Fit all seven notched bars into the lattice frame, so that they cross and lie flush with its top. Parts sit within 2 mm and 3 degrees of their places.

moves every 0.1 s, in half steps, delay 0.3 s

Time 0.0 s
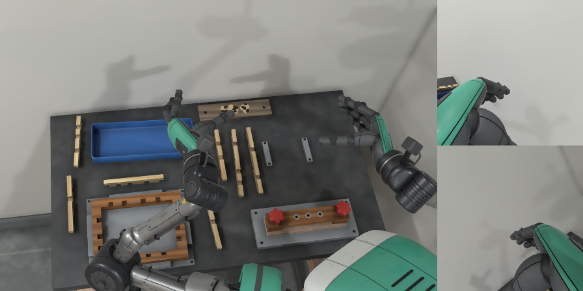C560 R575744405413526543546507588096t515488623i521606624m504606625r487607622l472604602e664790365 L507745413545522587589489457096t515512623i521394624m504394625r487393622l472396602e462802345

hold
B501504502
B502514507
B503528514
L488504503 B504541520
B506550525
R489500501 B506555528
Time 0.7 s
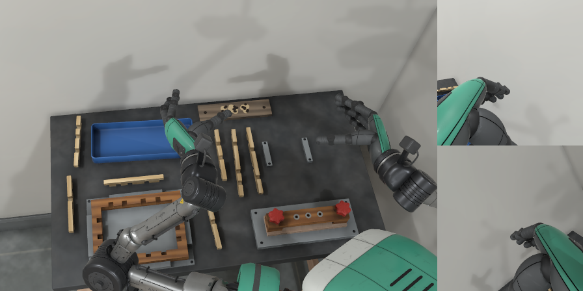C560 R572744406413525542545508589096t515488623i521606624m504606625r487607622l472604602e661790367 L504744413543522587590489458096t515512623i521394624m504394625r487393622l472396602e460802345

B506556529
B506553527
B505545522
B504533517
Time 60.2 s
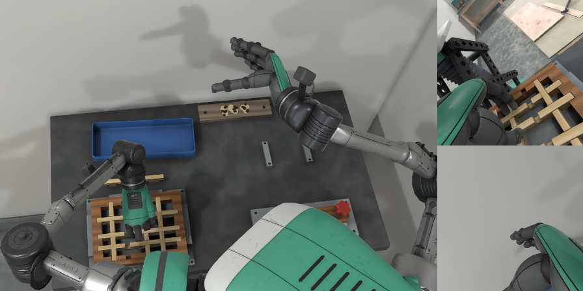C560 R518713415408525530533507594096t515488623i521606624m504606625r487607622l472604602e625744372 L467846387505600498484502599029t519474625i524429626m506430626r490460564l478461558e423781345

Lt492464470m498475483r496421485l484427497
L500500500t489483487i500496496m499491492r501474487l495466490
Lt495498500i497509509m499504503r501498498l500490493
Lt496513510i491539526m499545520r501521513l501506504
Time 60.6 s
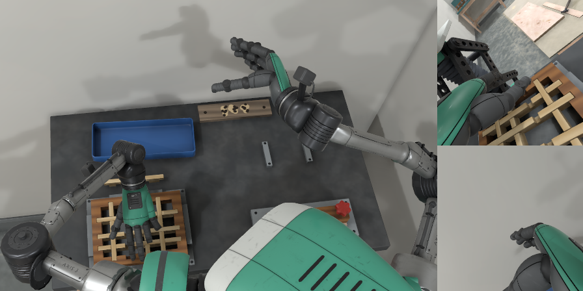C560 R518713415408525530533507594096t515488623i521606624m504606625r487607622l472604602e625744372 L467846387505600498484502599039t570414588i526362603m505358613r483392620l462423605e423781345

Lt489528513i491572527m500591503r504570509l508539511
Lt479540508i496579513m502590469r506592474l517571492
Lt469542496i499550501m503555454r505567452l516563467
Lt477531494i500521497r503524455l519529460
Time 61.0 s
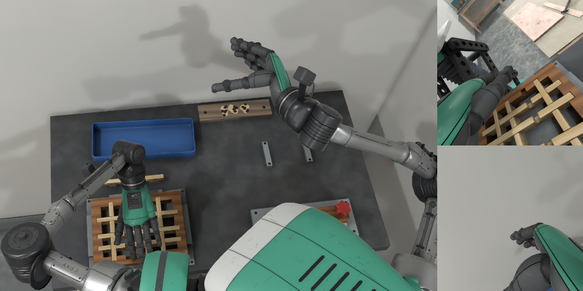C560 R518713415408525530533507594096t515488623i521606624m504606625r487607622l472604602e625744372 L467846387505600498484502599018t557401579i522372612m504364616r483368609l458386593e423781345

Lt487516495l506504477
Lt495504497i500502500m500501494l501501492
L504498501t498502499i500503499m500500495r500500498l501500496
L526494505490496499500t498502499i500504499l500501497
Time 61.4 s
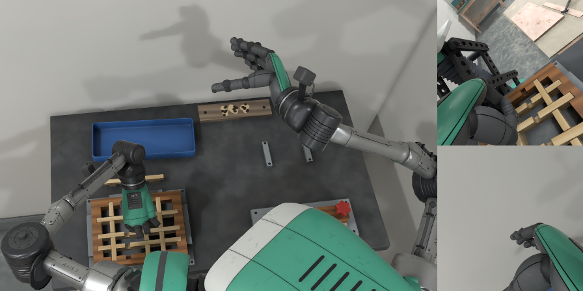C560 R518713415408525530533507594096t515488623i521606624m504606625r487607622l472604602e625744372 L467846387505600498484503599000t528449584i516446626m506456581r490459573l477460570e423781345

L552490509479492499500l500500498
L584492515467488499500e556534566
L599496519462484499500e569524578
L591500519466486498500e566514570
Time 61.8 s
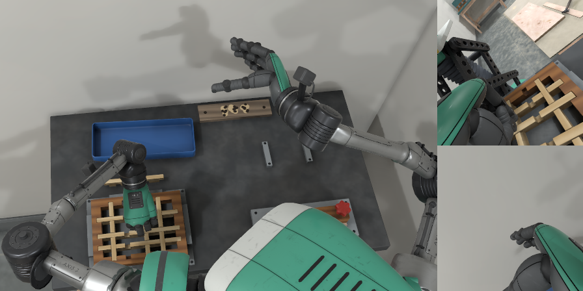C560 R518713415408525530533507594096t515488623i521606624m504606625r487607622l472604602e625744372 L469846387505600496483505598000t522455581i517451625m506456575r490460566l478461560e424782347

L568504513475490497500e553514549
L537516505486494497500e533514524
L513526501
L500528497
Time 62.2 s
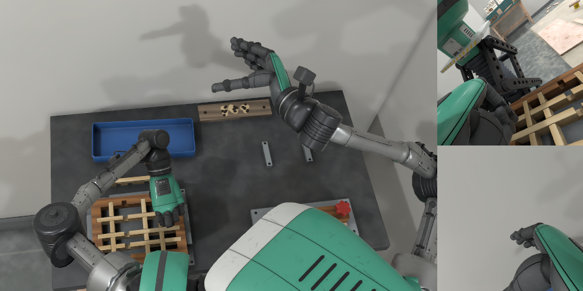C560 R518713415408525530533507594096t515488623i521606624m504606625r487607622l472604602e625744372 L487845390508596473474528592000t521455580i517452625m506456575r490460566l478461560e437787361

L499524499
L500516500
L501512501
L500506503
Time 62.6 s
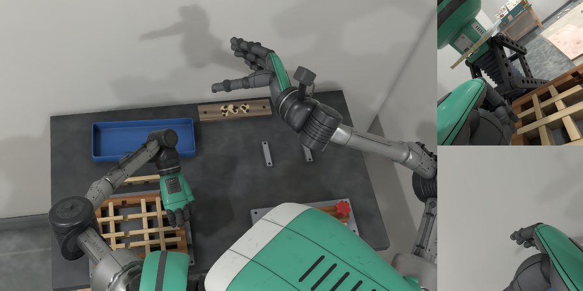C560 R518713415408525530533507594096t515488623i521606624m504606625r487607622l472604602e625744372 L492849390510594467472535590000t521455580i517452625m506456575r490460566l478461560e442790364

L499504504
L499502504
L499504504
L501502496
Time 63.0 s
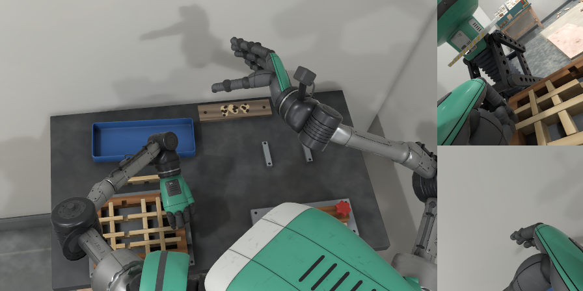C560 R518713415408525530533507594096t515488623i521606624m504606625r487607622l472604602e625744372 L492852391510594467472534590000t521455580i517452625m506456575r490460566l478461560e443791364

L503502489
L501504493
L499504504
L499504504
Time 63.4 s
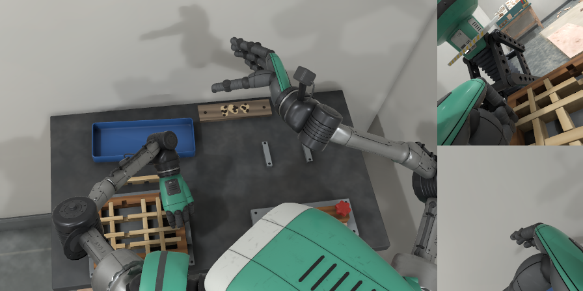C560 R518713415408525530533507594096t515488623i521606624m504606625r487607622l472604602e625744372 L491853391510594467472534590000t521455580i517452625m506456575r490460566l478461560e443791364

L500504500
hold
hold
L500492500
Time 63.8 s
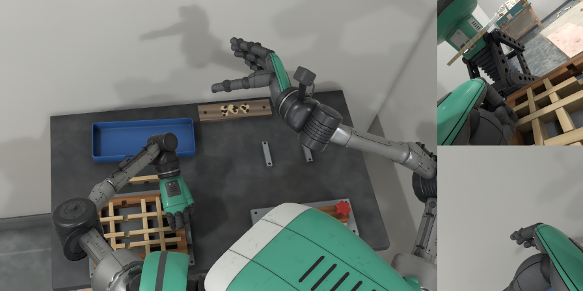C560 R518713415408525530533507594096t515488623i521606624m504606625r487607622l472604602e625744372 L491854391510594467472534590000t521455580i517452625m506456575r490460566l478461560e443791364

L500484500
L500472500
L500462500
L500444500e483474500
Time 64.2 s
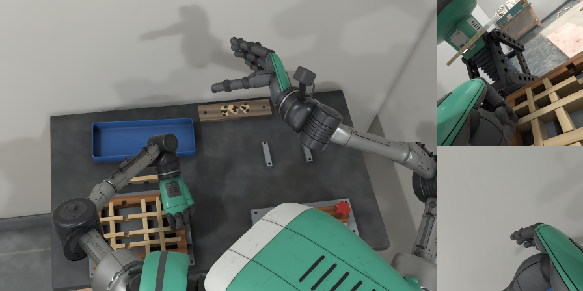C560 R518713415408525530533507594096t515488623i521606624m504606625r487607622l472604602e625744372 L491854390510594467472534590000t521455580i517452625m506456575r490460566l478461560e443791364

L499432499e479460505
L499428499e480460503
L500438500e487472502
L500462500
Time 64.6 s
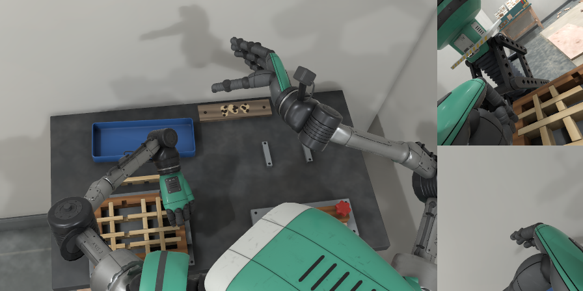C560 R518713415408525530533507594096t515488623i521606624m504606625r487607622l472604602e625744372 L492848391510594468472534590000t521455580i517452625m506456575r490460566l478461560e441788364

hold
hold
hold
hold
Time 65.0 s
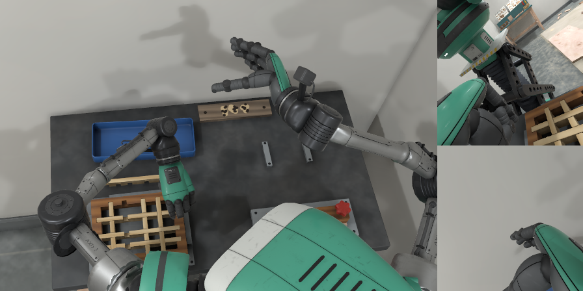C560 R518713415408525530533507594096t515488623i521606624m504606625r487607622l472604602e625744372 L492834391510594468472534590000t521455580i517452625m506456575r490460566l478461560e437782364

hold
Lt499500508i499492503m500500504
Lt498509529i500473505m499495522
Lt495533542i502457502m499472543
Lt495551532i506456498m500449542
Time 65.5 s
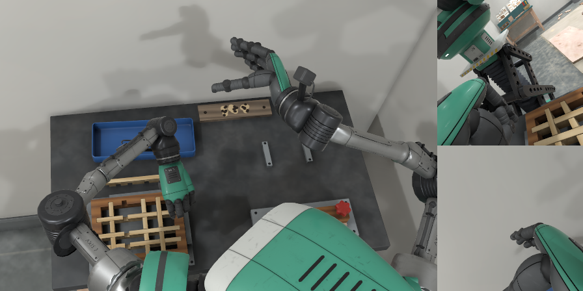C560 R518713415408525530533507594096t515488623i521606624m504606625r487607622l472604602e625744372 L491834390510594467472534590000t521455581i517451625m506456575r490460566l478461560e438782364

Lt497544514i506470496m501450525l501500500
Lt499527500i504485496m501465507
Li502494498m501483500
hold
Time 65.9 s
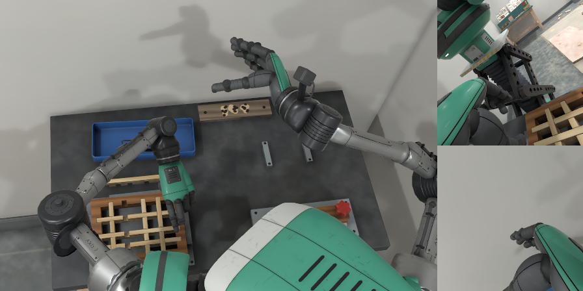C560 R518713415408525530533507594096t515488623i521606624m504606625r487607622l472604602e625744372 L492834390510594467472534590068t516495625i520404627m505419623r490460566l478461560e438782364

hold
L485504521506502503500t499498500i501502500m500503500e503486508
L467510546513506504500t499492501i501508500m500509500e507474518
L447514574520510505500t500487501i500510500m500513500e514466525
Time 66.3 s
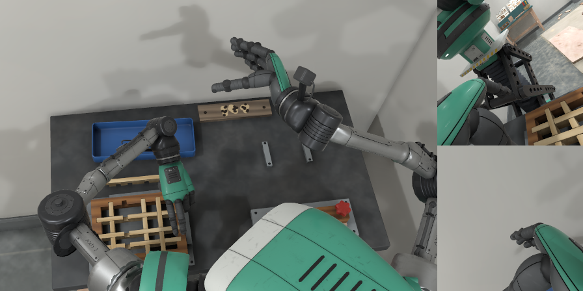C560 R518713415408525530533507594096t515488623i521606624m504606625r487607622l472604602e625744372 L492834390510594467472534590096t516512623i523397625m506395625r490460566l479461560e438782364

L437520590524512507500t500486501i500508499m500513500e522474527
L429524598527514507500t500488500i500509499m500513500e527482527
L428530600530514507500t500488500i500512500m500512500
L430540594528514505500t500487500i500512500m500512500
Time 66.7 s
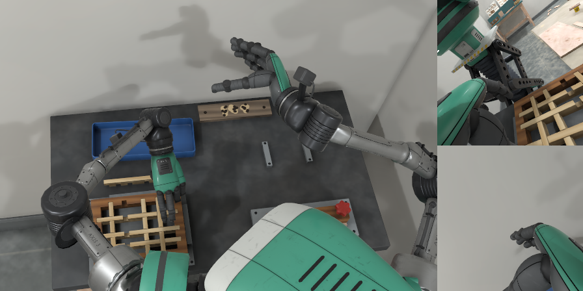C560 R518713415408525530533507594096t515488623i521606624m504606625r487607622l472604602e625744372 L483836401506597476475525594080t515501624i524407626m506405625r490460566l479461560e439778367

L440550584526512505500t500488500i500512500m500512500
L461556554517508503500t500490500i500512500m500512500
L482554527509504503500t500491500i500507500m500505500
L496536507504502501500t500498500i500505500m500505500
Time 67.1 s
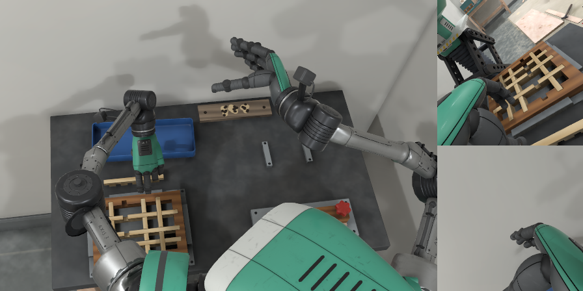C560 R518713415408525530533507594096t515488623i521606624m504606625r487607622l472604602e625744372 L469844421501600494484506598050t515486625i524420625m506421625r490460566l479461560e446776373

Lt500497500i500503500
L499500499t500498499m500502500
Lt501492498i500504499m500503499r500500497l500500498
Lt500499500i500501500m500501500r500501500l501500500
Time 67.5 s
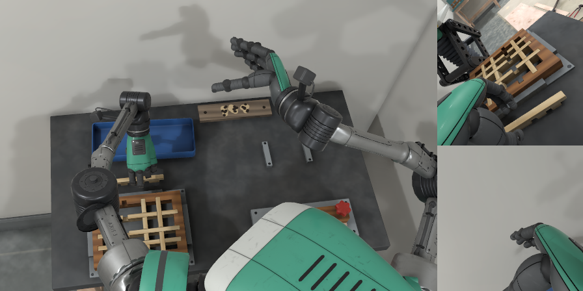C560 R518713415408525530533507594096t515488623i521606624m504606625r487607622l472604602e625744372 L465852427500600499486501599032t515477625i524430625m506429625r490460566l479461560e452780376

Lt500497500i500502500m500502500r500500499l500500499
L503508500t499499501i500503501m500503501r500500501l500500501
L504520499t500497500i500504500m500504500
L503530497503500500500t500497500i500505500m500505500r500500501
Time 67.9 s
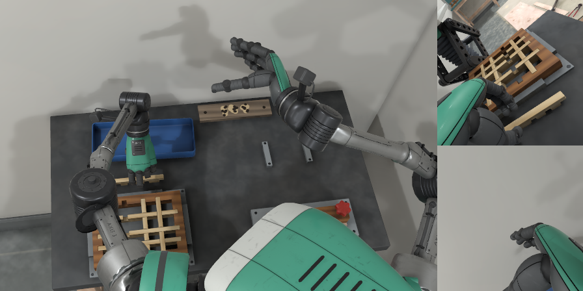C560 R518713415408525530533507594096t515488623i521606624m504606625r487607622l472604602e625744372 L465853427500600500486500599025t515473624i524433625m506433625r490460565l479461559e452780376

L501530499t500496500i500506500m500505500
L500522500i500505500m500505500
Lt500497500i500506500m500505500
Lt500496500i500506500m500505500
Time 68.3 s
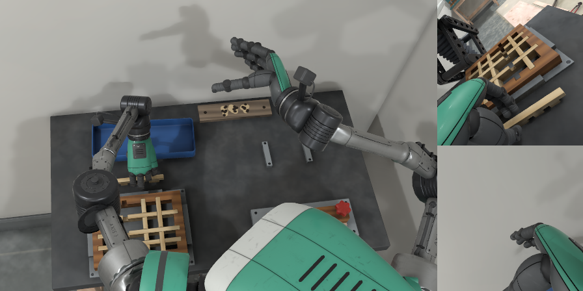C560 R518713415408525530533507594096t515488623i521606624m504606625r487607622l472604602e625744372 L465857426500600501486499599017t515470624i524438625m506438625r490460566l479461559e453781376

Lt500501500m500505500
L500484500t500497499i499502499m500501499
L501460499500498500500t501492498i499503498m500502498r500500498l500500498
L498438487500482500500t501489497r500500497l501500497e452468484
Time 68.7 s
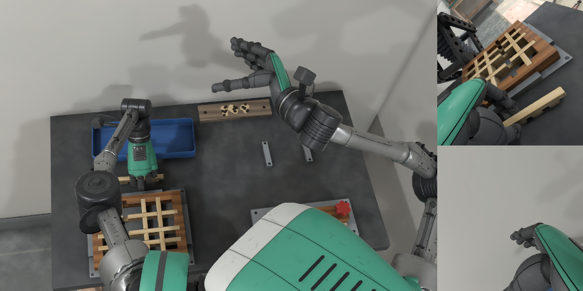C560 R518713415408525530533507594096t515488623i521606624m504606625r487607622l472604602e625744372 L465859426500600501486499599009t515468625i524444626m506443626r490460566l479461560e454782376

L495426465500456500500i499504498m500504498r500500497
L491434444499434499500i499505498r500500497l501499497
L489454434499420499500r500500497
L491480429497412500500r500500497l500500498
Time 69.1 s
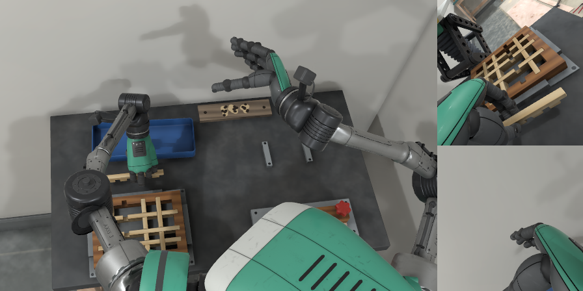C560 R519713415408525530533507594096t515488623i521606624m504606625r487607622l472604602e625744372 L465850425500600501478499598008t515467624i524444626m506443625r490460564l479461557e449779375

L491494429497410500500r500500497l500500498
L492498431497412497500
L492498431499412496500r500499497l500499498
L492502431500412497500
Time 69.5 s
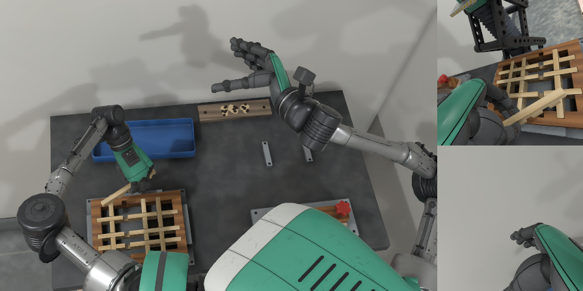C560 R518713415408525530533507594096t515488623i521606624m504606625r487607622l472604602e625744372 L463843412498600501430498571008t515466624i524444625m507443625r490460560l479460554e430775359

L492508431499414499500
L492520442497428497500r499499499l500499499
L495534459497448497500
L498534479500470497500
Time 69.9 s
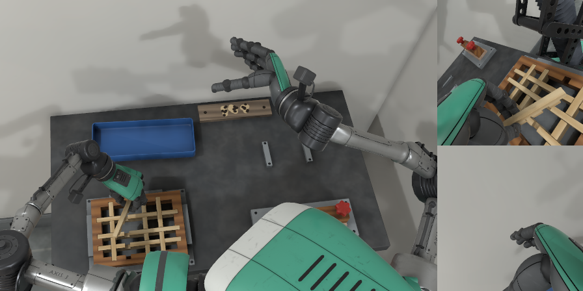C560 R518713415408525530533507594096t515488623i521606624m504606625r487607622l472604602e625744372 L462843398498600500402498518008t515466624i524444625m507443625r490459557l479459552e416768336

L498520493i499505499r500498499
L499506499
hold
hold
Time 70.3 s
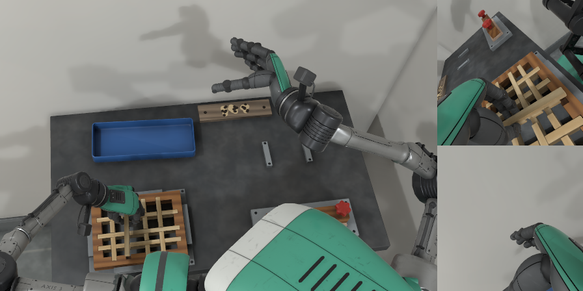C560 R518713415408525530533507594096t515488623i521606624m504606625r487607622l472604602e625744372 L461849391500600499401500486008t515466624i524444625m507443625r490458556l478459551e413761323

hold
L501508501494494500500
L503516503490490499500
L503518503490492499500
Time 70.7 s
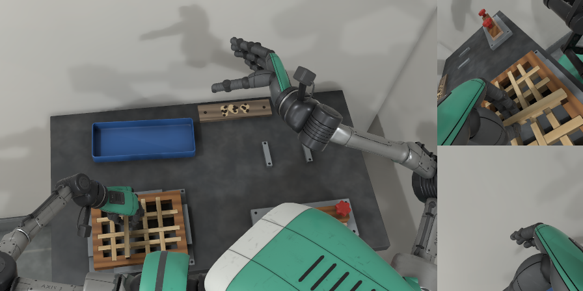C560 R518713415408525530533507594096t515488623i521606624m504606625r487607622l472604602e625744372 L461849391500600499401500486008t515466624i524444626m507443625r490457556l478459551e413761323

L501514501494496500500
L500508503
L500506503500500500500
L499504501504502493500
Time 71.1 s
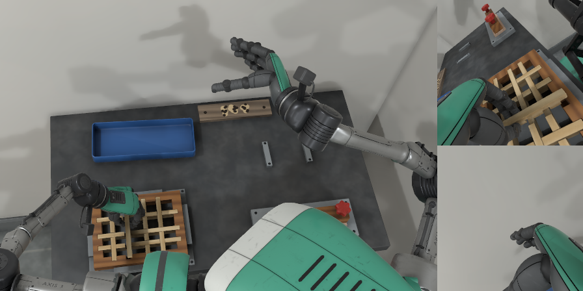C560 R518713415408525530533507594096t515488623i521606624m504606625r487607622l472604602e625744372 L461852392501600494402500481008t515466624i524444626m507443625r490457556l478459551e414762325

L497504503505504486500
L497506500504504479500
L500510500503504477500
L500510500503504483500
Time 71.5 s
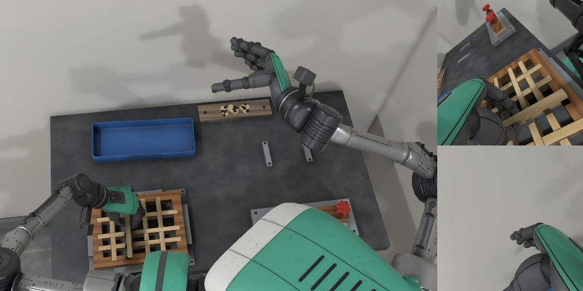C560 R518713415408525530533507594096t515488623i521606624m504606625r487607622l472604602e625744372 L461853392504600495402503482008t515467624i524444626m507443625r490457556l478459551e414763326

L500508500503502491500
L494506500501502496500
L490506499
L489506497499498501500
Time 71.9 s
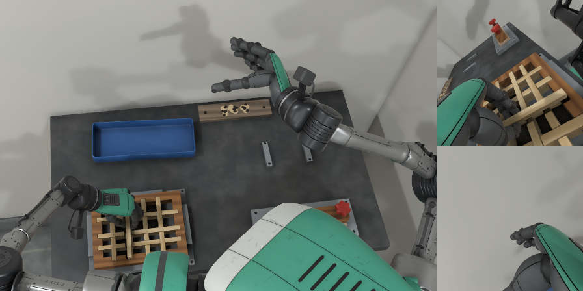C560 R518713415408525530533507594096t515488623i521606624m504606625r487607622l472604602e625744372 L462855392517599497403516485008t515467624i524444626m507443625r490457556l478459551e414765327

L490504496499494501500
L491504494500492503500
L494502497500490506500
L500502497499496516500
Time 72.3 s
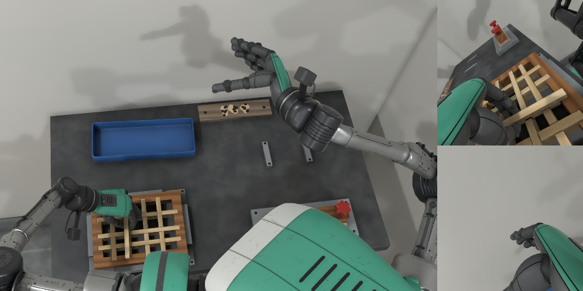C560 R519713415408525530533507594096t515488623i521606624m504606625r487607622l472604602e625744372 L460855392518598497403517484008t515466624i524444626m507443625r490457556l478459551e414765327

L504502499499500524500
L507504501499502524500t502493499i499507498m499506498
L506506503500502517500
L504504501502502510500
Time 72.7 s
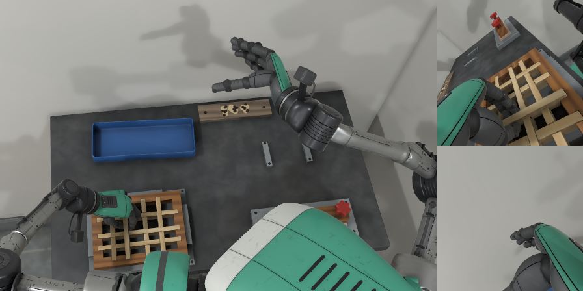C560 R519713415408525530533507594096t515488623i521606624m504606625r487607622l472604602e625744372 L460856392514599498403513480008t515465624i524443626m507442625r490457556l478459551e414764326

L501500501501500504500
hold
Lt502491497i498504498m500503499
Lt501493498i499503499m500502499
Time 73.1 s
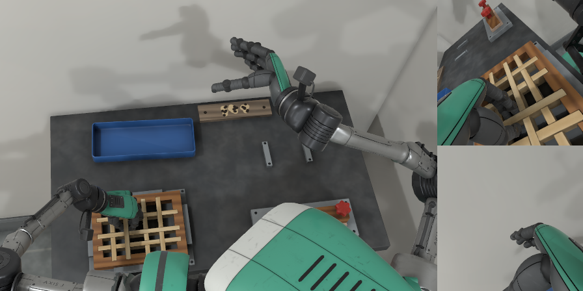C560 R518713415408525530533507594096t515488623i521606624m504606625r487607622l472604602e625744372 L460857392500600497402500481008t515467625i524445626m506444625r490457556l478459551e414764326

L500500500t500498500i500501500m500501500
L500502500t500501500i501500500m500500499
L500498500t500502500i500499500m500499500
L500488500t500502500i500498500m500498500
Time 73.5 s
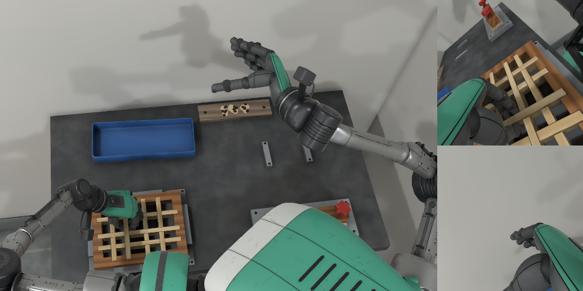C560 R518713415408525530533507594096t515488623i521606624m504606625r487607622l472604602e625744372 L460857392500600497402500481008t516467625i524444626m506443626r490457556l478459551e414764326

L499460499506500500500t500502500i500497500m500497500
L493430496517500503500t500505500i500493500m500494500r500501501l500501501
L470404488540494508500t500507500i499489500m500491500r500501502l500501504e495432400
L447390479561490512500t500504500i499492500r500502506l500501503
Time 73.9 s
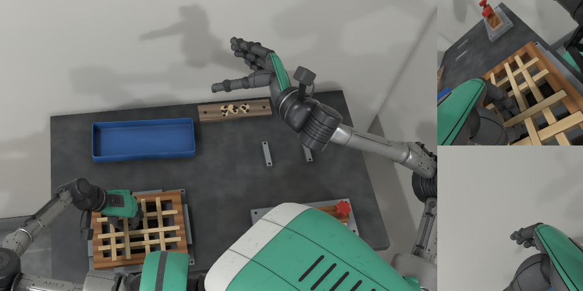C560 R518713415408525530533507594096t515488623i521606624m504606625r487607622l472604602e625744372 L460855392500600497402500481012t515469625i524442626m506441626r490457556l478459551e414764326

L429388475571486513500i500496499r500501504l501501506
L418396473571486516500i500499499r500501507l501501504
L412400478565486516500r500501505l501501504
L415408484557486516500r500501503
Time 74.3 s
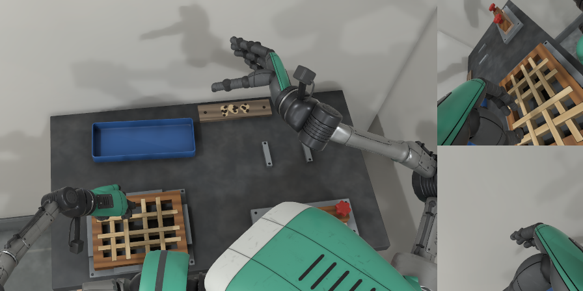C560 R518713415408525530533507594096t515488623i521606624m504606625r487607622l472604602e625744372 L452835390493596529403500477028t515475625i524432626m506432626r490459560l478460555e414751307

L431426488543488514500r500500501
L450448491527492510500
L472472495513496504500
hold
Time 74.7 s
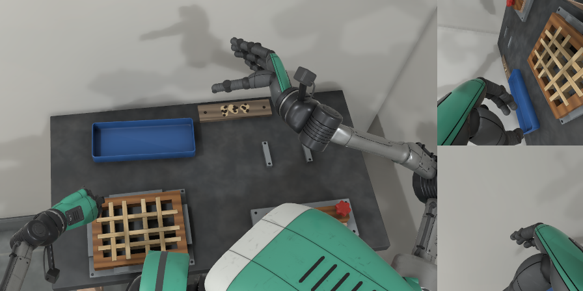C560 R518713415408525530533507594096t515488623i521606624m504606625r487607622l472604602e625744372 L435814387478573564406500467028t515475625i524432625m506432626r490460565l479461559e425748275

hold
L499500501
hold
hold
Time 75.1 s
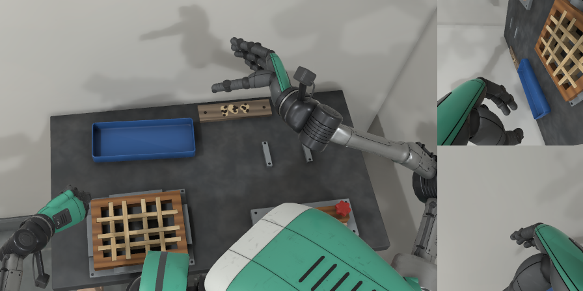C560 R518713415408525530533507594096t515488623i521606624m504606625r487607622l472604602e625744372 L430809386474567570407500465028t515475625i524432625m506432626r490460566l479461559e430753267

hold
hold
hold
hold
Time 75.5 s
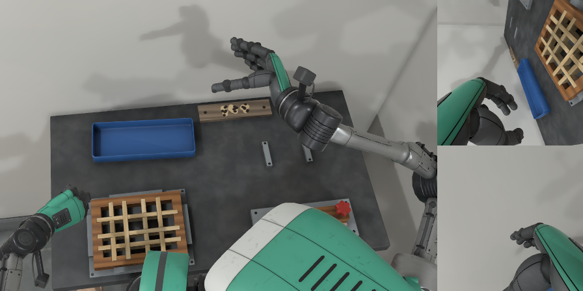C560 R518713415408525530533507594096t515488623i521606624m504606625r487607622l472604602e625744372 L430809386474567570407500464028t515475625i524432625m506432626r490460566l479461559e430753267

hold
hold
hold
hold
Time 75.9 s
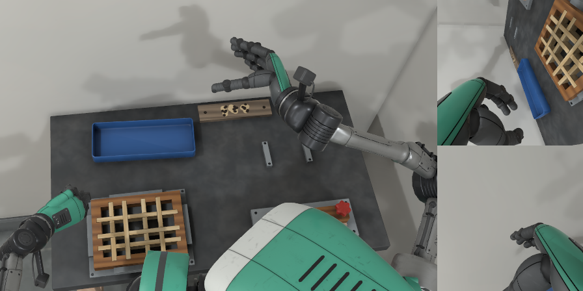C560 R518713415408525530533507594096t515488623i521606624m504606625r487607622l472604602e625744372 L430809386474567570407500464028t515475625i524432625m506432626r490460566l479461559e430753267

hold
hold
hold
hold
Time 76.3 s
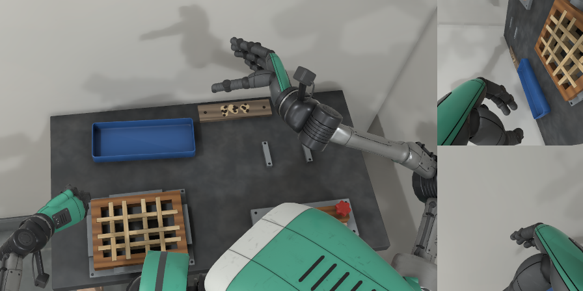C560 R518713415408525530533507594096t515488623i521606624m504606625r487607622l472604602e625744372 L430809386474567570407500464028t515475625i524432625m506432626r490460566l479461559e430753267

done
